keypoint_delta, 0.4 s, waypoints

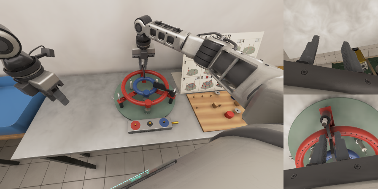R 7 376 500, 0 100 0, 99 0 10, 17. L -297 309 223, 0 100 1, 94 0 -33, 45. Base. Head -22 52. Camera 1340, 0 78 62, 100 0 0

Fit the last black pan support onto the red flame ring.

R521450493492499499506500501 L500500501500500498500500498 B500500500 E501500
